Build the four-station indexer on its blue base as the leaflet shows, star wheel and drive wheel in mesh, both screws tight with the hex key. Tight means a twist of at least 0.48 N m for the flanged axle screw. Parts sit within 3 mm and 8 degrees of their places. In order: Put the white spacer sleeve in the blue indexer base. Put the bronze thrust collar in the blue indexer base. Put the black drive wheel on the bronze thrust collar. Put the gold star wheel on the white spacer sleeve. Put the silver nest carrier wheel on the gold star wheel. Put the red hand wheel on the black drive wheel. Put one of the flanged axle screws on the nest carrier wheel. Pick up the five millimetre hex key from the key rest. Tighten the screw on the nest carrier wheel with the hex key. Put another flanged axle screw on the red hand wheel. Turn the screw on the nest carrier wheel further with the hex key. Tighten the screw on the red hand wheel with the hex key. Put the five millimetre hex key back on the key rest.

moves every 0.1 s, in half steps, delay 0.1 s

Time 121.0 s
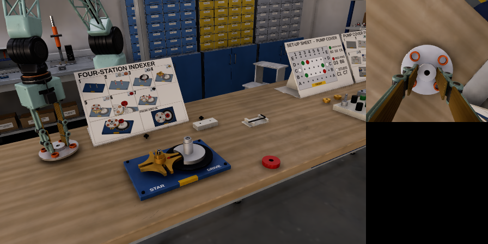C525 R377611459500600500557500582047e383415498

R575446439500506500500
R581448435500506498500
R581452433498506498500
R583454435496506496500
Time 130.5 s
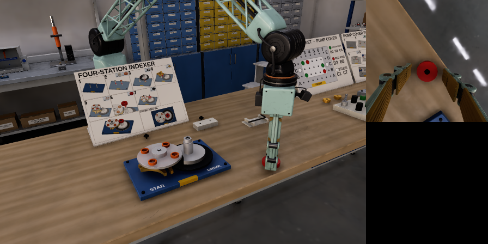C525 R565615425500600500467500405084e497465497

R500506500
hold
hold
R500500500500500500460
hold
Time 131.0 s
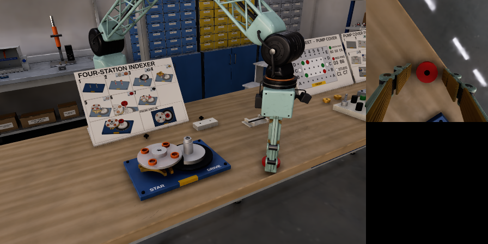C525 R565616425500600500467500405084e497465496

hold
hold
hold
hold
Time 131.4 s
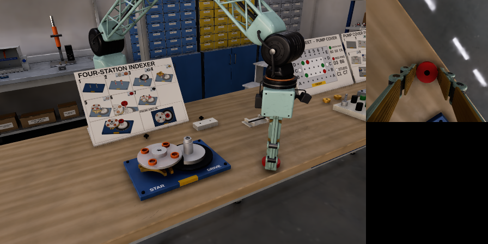C525 R565616425500600500467500405055e497465496

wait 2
R496490500500502500500
R490476502
R470458504500506500500
R448446507500512500500
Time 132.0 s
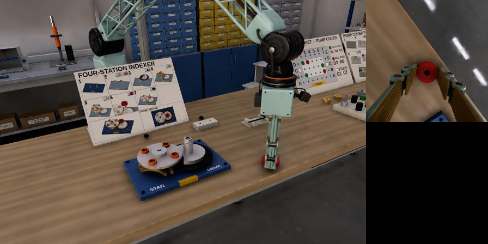C525 R564614425500600500466500406054e496464497

R422442509502518500500
R406442509502522502500
R398444510504522502500
R396444512504522504500
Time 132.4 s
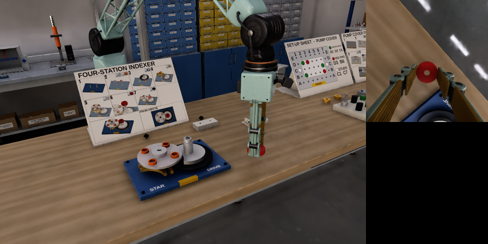C525 R550603427502600499456499410054e486449500

R396444512504522504500
R396446512502524504500
R396450512502524504500
R394458512502524504500
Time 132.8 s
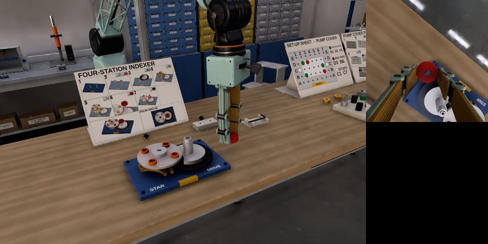C525 R529592430502600499442500419054e471433504

R394478512504522504500
R396496512504520504500
R416512509504516504500
R438516507502514504500
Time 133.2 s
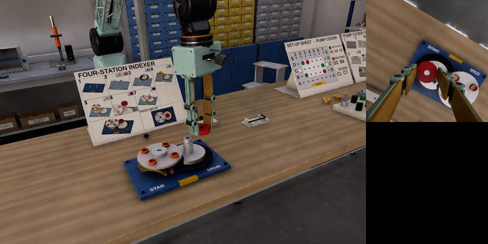C525 R507587432502600499430501429054e458423506

R466514503
R486512500
hold
hold
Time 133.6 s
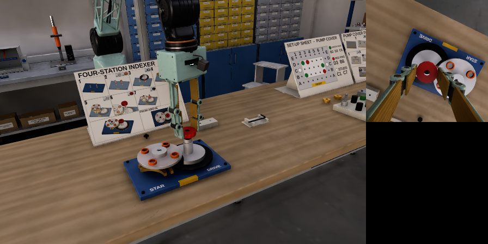C525 R499589433501600500425501433054e455422505

hold
hold
R502502500
R500506500
R500510500
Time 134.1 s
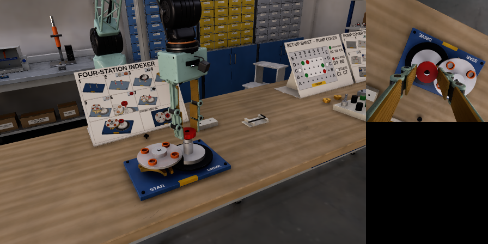C525 R499590433500600500426500433054e455422505

R500512500
R500512500
R500510500
R500506500500494500500
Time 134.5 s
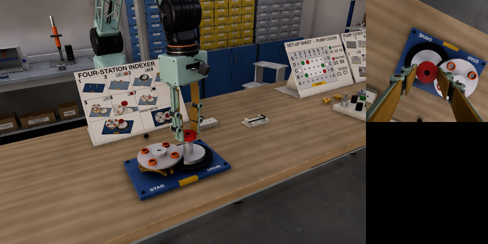C525 R499592433500600500426500433054e456424504

R500504500500484500500
R500504500500464500500
R500504500500446500500
R500504500500432500500
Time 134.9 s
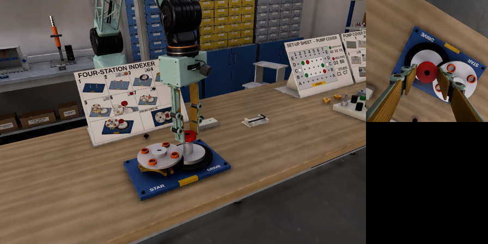C525 R499592433500600500434500425054e456424504

R500504500500428498500
R500504500500426498500
R500504500500426500500
R500504500500428500500
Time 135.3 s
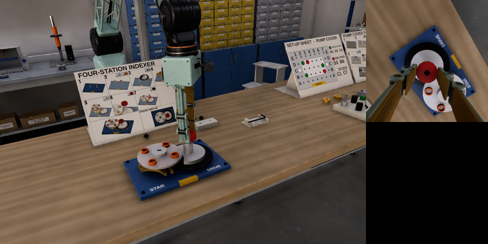C525 R499592433501600500478500402054e456423504

R502504500500432500500
R500504500500446500500
R500504500502462500500
R500504500502480500500
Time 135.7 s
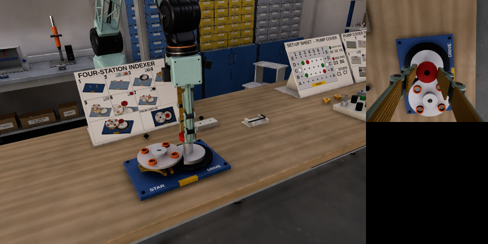C525 R499593433501600499525499403054e456423504

hold
R500504500500498500500
hold
hold
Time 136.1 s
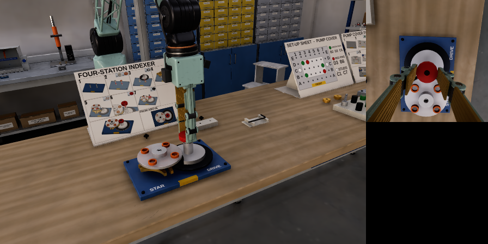C525 R499592433501600500534500406054e456424504

R502504500500490500500
R500504500500476500500
R500504500500456500500
R500504500500442500500
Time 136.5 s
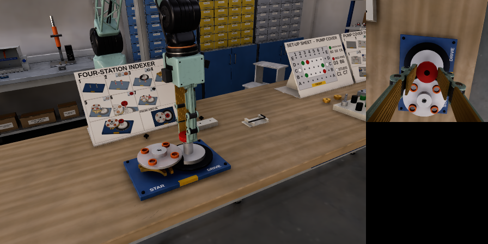C525 R499592433501600500541499409054e456424504

R500504500500434500500
R500504500500430500500
R500504500500430502500
R500504500500430502500
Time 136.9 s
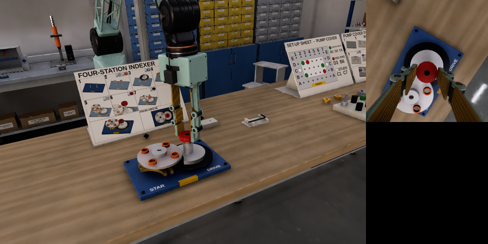C525 R499593433501600500577499436054e455424504

R500504500500432502500
R500504500500434500500
R500504500500448500500
R500504500500464500500
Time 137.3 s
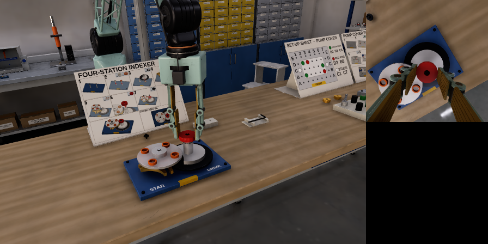C525 R499592433500600500598500479054e456424504

R500504500500482500500
hold
hold
R500504500500488502500
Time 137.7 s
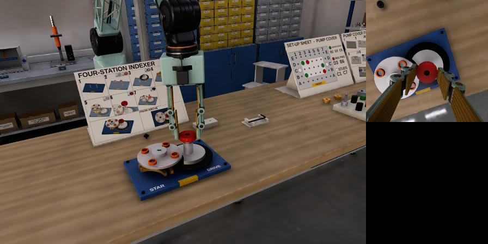C525 R499593433501600500600499496054e456424504

R500504500500474502500
R500504500500458500500
R500502500500444500500
R500500500500434500500
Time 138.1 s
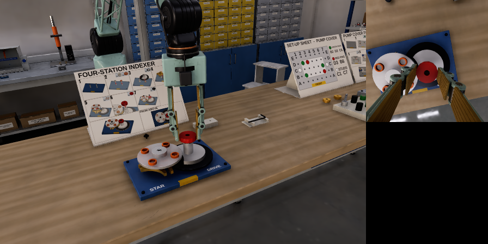C525 R499593433500600500599500513054e456424503

R500500500500430500500
R500500500500430500500
R500500500500430500500
R500500500500432500500
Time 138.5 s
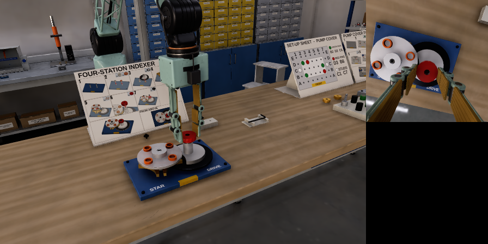C525 R499593433500600500582500558053e456424504

R500500500500436500500
R498500500500450500500
R498500500500466502500
R500500500500482502500
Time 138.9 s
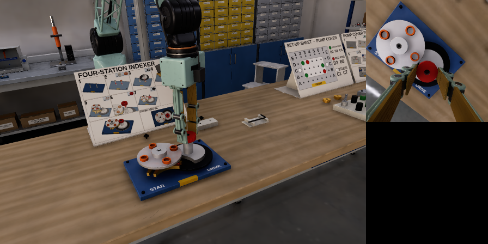C525 R499593433500600500549500587053e456424504

hold
hold
R498500500500508500500
R498502498500516500500
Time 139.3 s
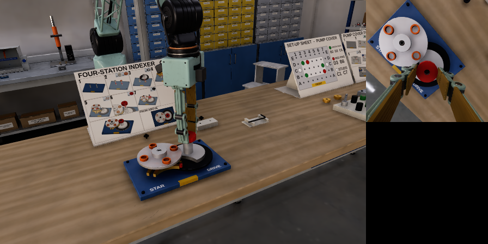C525 R499593433500600500542500591053e456424504

R498502498500528500500
R500504498502538500500
R500504500500544500500
R500506500500544502500
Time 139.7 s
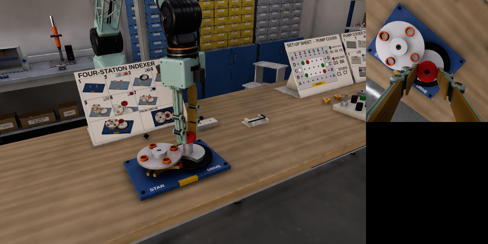C525 R499593433500600500557500582053e456425503

R500504500500544500500
R500504498500544500500
R498504500500540500500
R498504500500532500500
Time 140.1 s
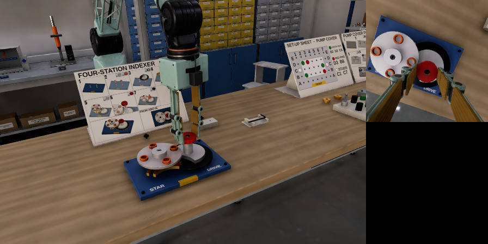C525 R499594433500600501580500560053e456425503

R498504500502526500500
R500504500502520500500
R500504500500514500500
R498504500500508500500
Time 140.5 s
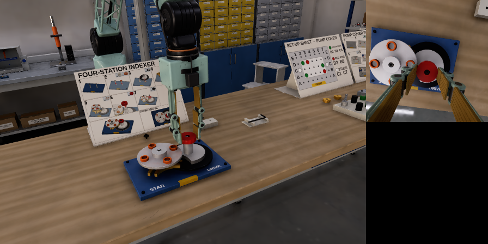C525 R499594432500600501590499543053e456425502

R498504500500504500500
hold
hold
R500504500500508500500
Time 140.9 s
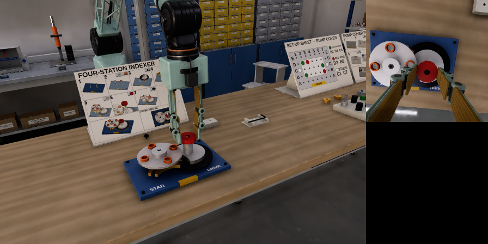C525 R499594432500600501592500539053e456425503

R500504500500516500500
R498504500500524500500
R498504500502528500500
R498504500502528500500
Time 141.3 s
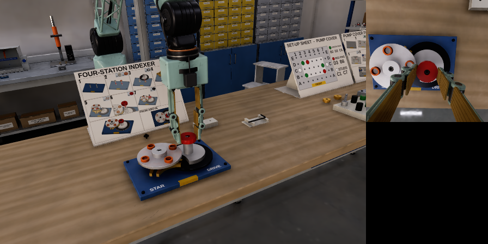C525 R499594432500600500595500530053e456425503

R500504500500522500500
R500504500500514500500
R500504500500510500500
hold
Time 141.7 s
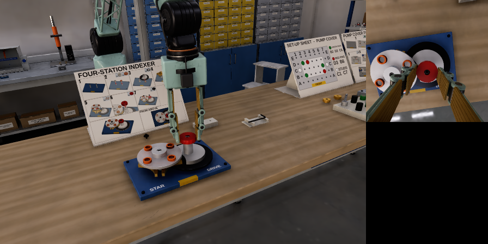C525 R499594432500600500599500515053e456425503

hold
hold
R498504500500506500500
R498504500500512500500
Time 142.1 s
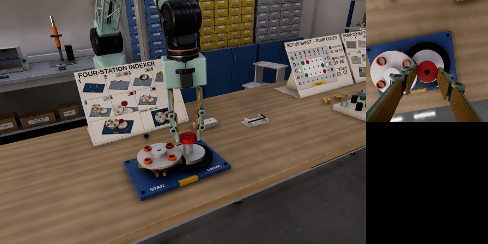C525 R499594432500600501599500513053e456425503

R498504500500518500500
R500504500502520500500
R500504500502516500500
R500504500500510500500
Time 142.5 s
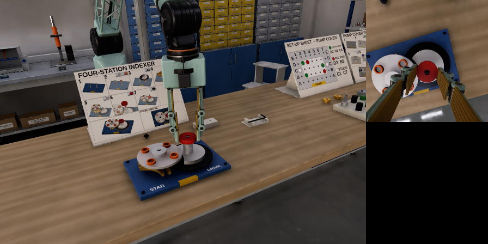C525 R499594432500600501600500501053e456425502

R498504500500502500500
R498504500500494500500
R500504500502484500500
R500504502500476500500
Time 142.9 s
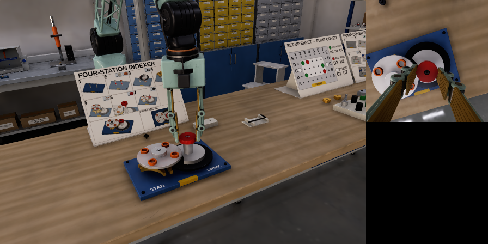C525 R499594432500600501600500501053e456425502

R500502500500478500500
R500498500500484500500
R500498500500492500500
hold
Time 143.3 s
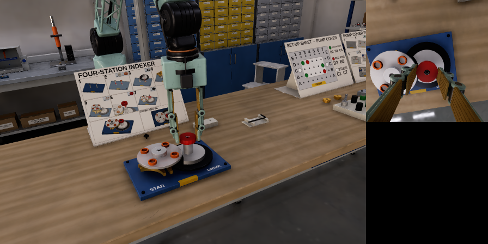C525 R499595432500600501599500515053e456425502

hold
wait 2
R500502500
hold
R500504500500500500514
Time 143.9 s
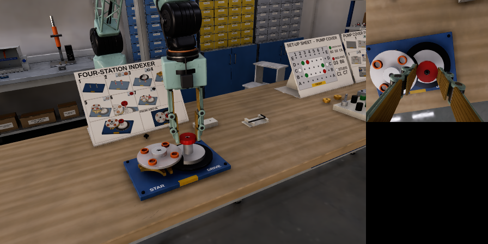C525 R499595433500600501599500515053e456425502

hold
hold
hold
hold
